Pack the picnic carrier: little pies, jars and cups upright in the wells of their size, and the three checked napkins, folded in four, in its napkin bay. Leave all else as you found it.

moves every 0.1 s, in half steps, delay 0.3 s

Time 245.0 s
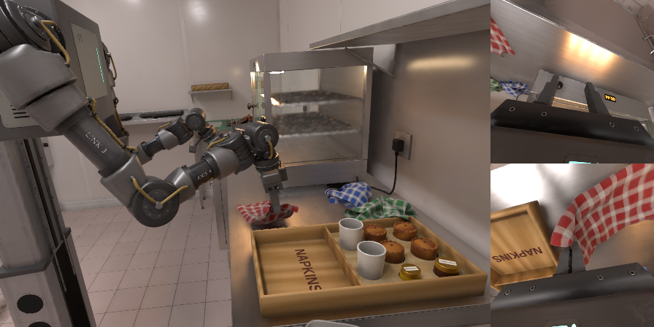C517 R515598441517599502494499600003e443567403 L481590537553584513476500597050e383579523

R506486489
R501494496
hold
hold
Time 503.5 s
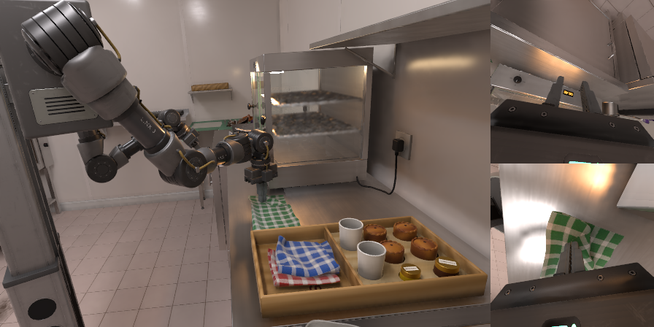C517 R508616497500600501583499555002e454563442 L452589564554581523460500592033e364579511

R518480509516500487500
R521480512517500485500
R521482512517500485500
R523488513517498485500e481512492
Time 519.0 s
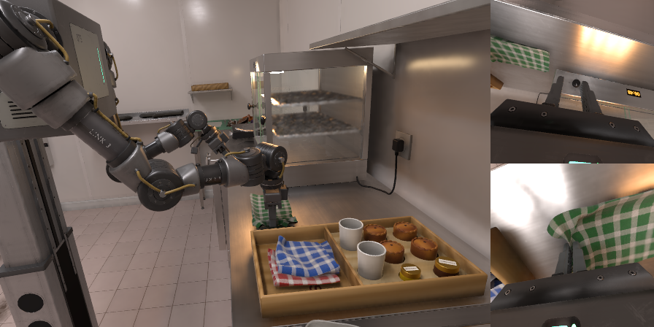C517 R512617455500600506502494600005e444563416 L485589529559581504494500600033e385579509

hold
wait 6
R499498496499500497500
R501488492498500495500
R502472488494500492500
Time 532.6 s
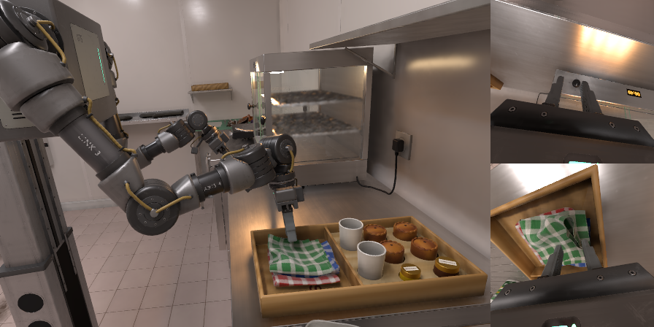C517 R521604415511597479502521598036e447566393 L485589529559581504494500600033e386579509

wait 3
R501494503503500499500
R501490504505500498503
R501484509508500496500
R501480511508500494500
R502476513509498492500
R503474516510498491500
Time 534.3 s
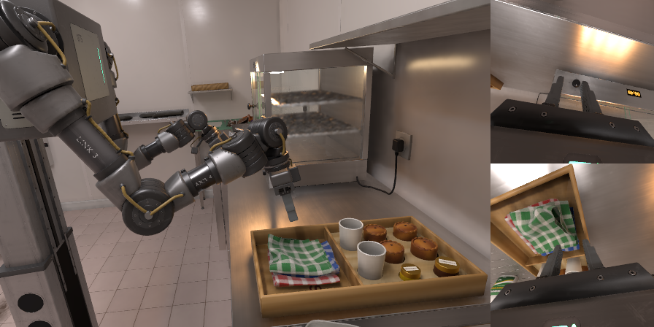C517 R523592422525597493503506600039e443568398 L485589529559581504494500600033e386579509

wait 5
R495502490501498498494
R488504479503498499481
R480508466504498499500e470514502
R476508458504498499470
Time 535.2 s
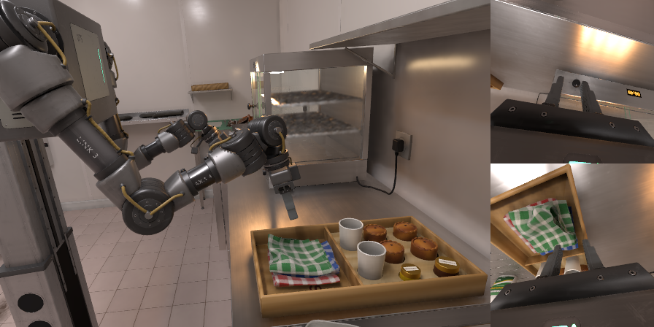C517 R523592422525597494503506600039e443568398 L485589529559581504494500600033e386579509

R474512453506498500500
R475514456
R476520464503500503500
R482524473503500503500
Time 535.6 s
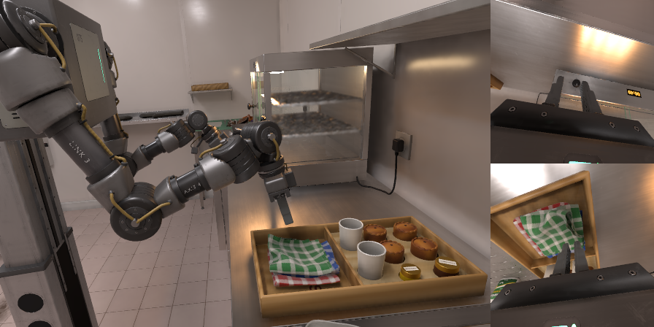C517 R519593415526596497501502600007e437570398 L485589529559581504494500600033e385579509

R485526482504500506500
R486528485
R486530487502500505503
R485530489502500505503
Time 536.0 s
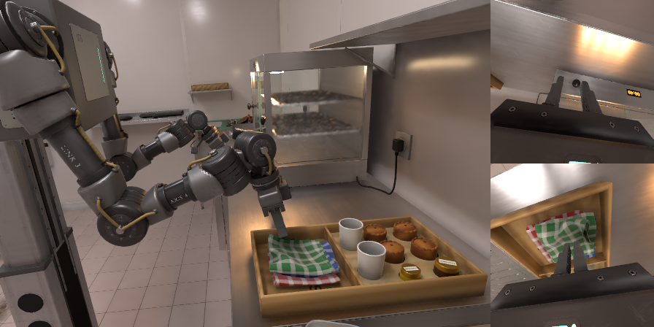C517 R515597409525597500501499600007e431573398 L485589529559581504494500600033e385579509

R487526500503500503503
R492520510501500503497
R497514516
R498512518499500502500
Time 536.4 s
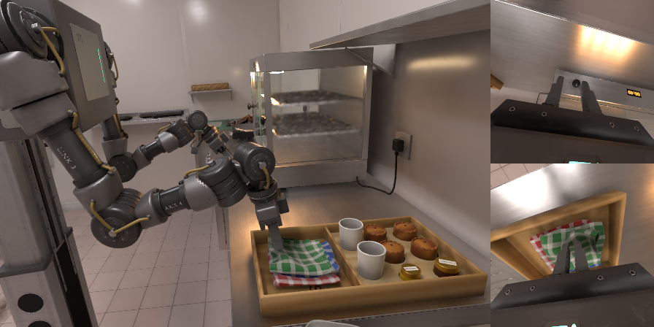C517 R512603406521598503501497600010e428574399 L485589529559581504494500600033e385579509

R498512518499500502497
R498510518499500502500
R498506518499500502507
R500506519
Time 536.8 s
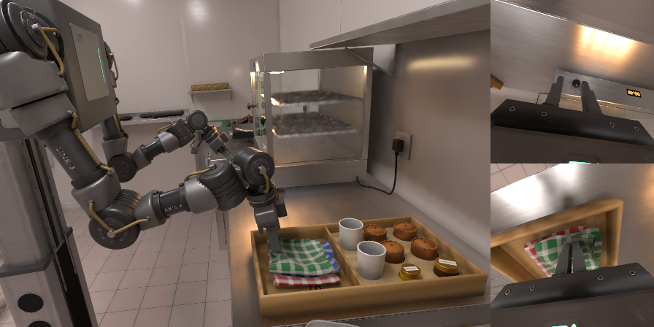C517 R510607409519598503501497600000e427575398 L485589529559581504494500600033e385579509

R500506519497500501500
R500506519
R500504519
R498506518498500499500
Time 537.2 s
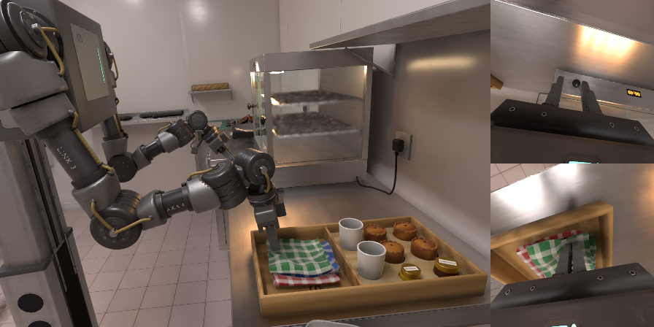C517 R510609413518598502501497600004e427574398 L485589529559581504494500600033e385579509

R498506518497500501500
R498506518
R501504517
R500504513
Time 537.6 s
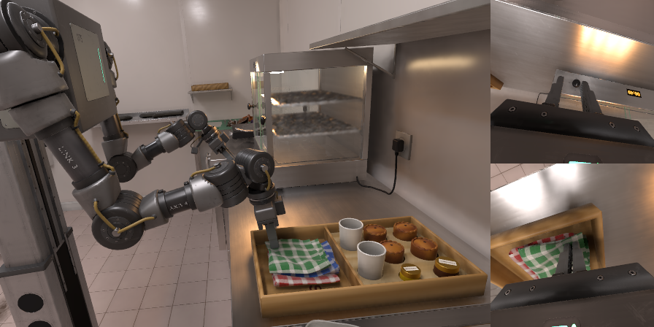C517 R510610417518598500501499600004e428574397 L485589529559581504494500600033e385579509

hold
hold
hold
hold
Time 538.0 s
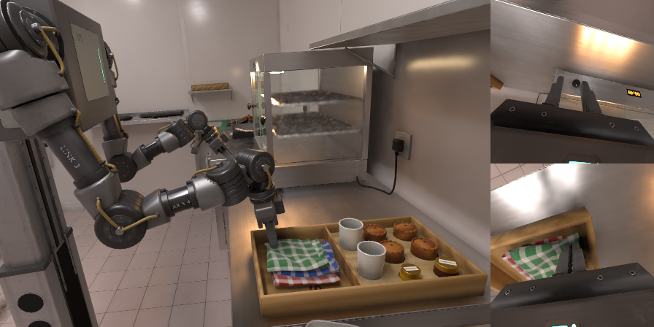C517 R510611420517598500501500600004e429574397 L485589529559581504494500600033e385579509

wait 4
R500492500498500499500
R500484500499500497500
R500474500499500496500
R497470501500500494500
R499466502500500494500
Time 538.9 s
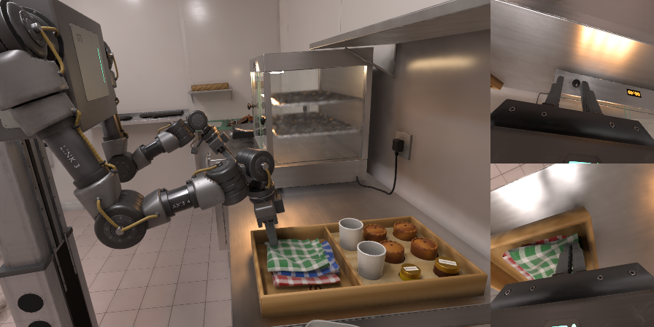C517 R510610420518598500501500600004e429574397 L485589529559581504494500600033e385579509

R499466504500500494508
R500460513499498491500
R499454523500498487518
R498448535499498483500
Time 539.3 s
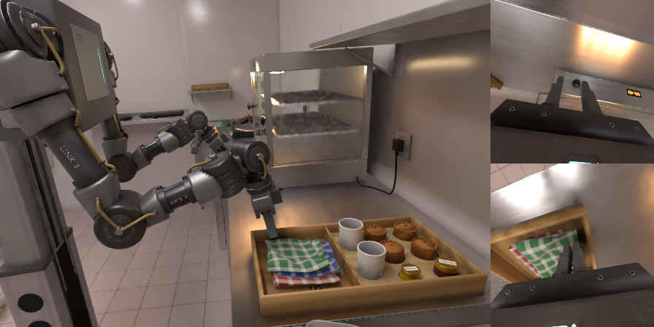C517 R510603420522598500501500600004e428574397 L485589529559581504494500600033e385579509

R497446547501496479515
R493450557501494479500e506500496
R489456564501496479517e512498496
R484466577501496484500e521494494
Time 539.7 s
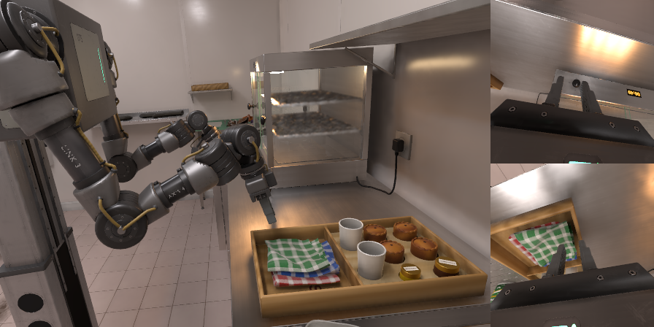C517 R510593426532595500500501600033e429574397 L485589529559581504494500600033e385579509

R480476588501496485517e529488495
R477482593503496486500
R477484587502496488509
R479486573501496490500
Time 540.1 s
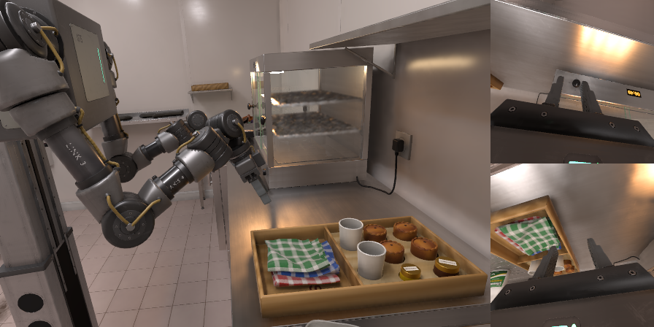C517 R508586437543590501497500600057e431573395 L485589529559581504494500600033e386579509

R484490552500498494500
R492496529501498496500
hold
hold
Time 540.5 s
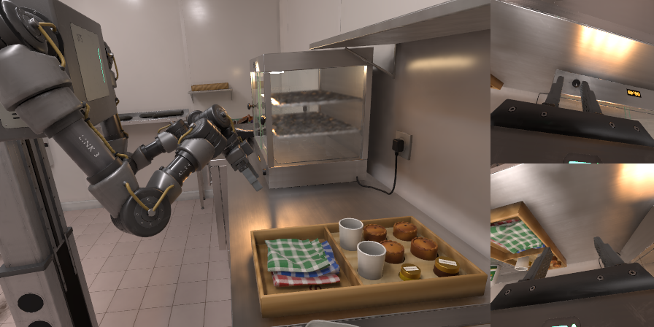C517 R503582456552585502495501600080e439570396 L485589529559581504494500600033e385579509

hold
hold
hold
hold
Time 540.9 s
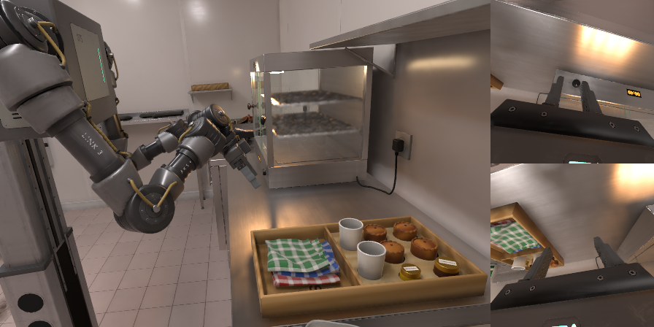C517 R502582459553585503494500600080e441569397 L485589529559581504494500600033e385579509

hold
hold
hold
hold
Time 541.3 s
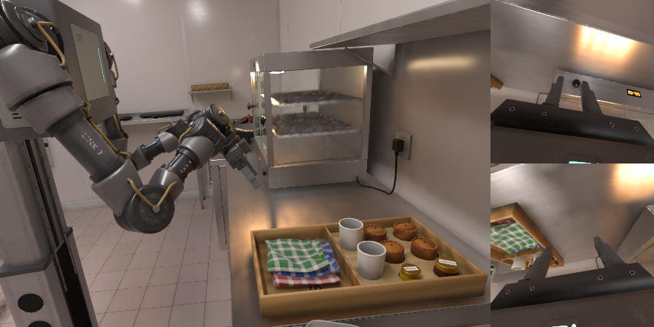C517 R502582459553585503494500600080e441569397 L485589529559581504494500600033e385579509

hold
hold
hold
hold
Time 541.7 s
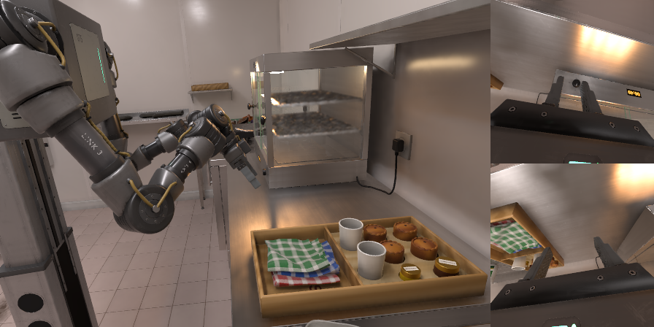C517 R502582459553585503494500600080e441569397 L485589529559581504494500600033e385579509

done
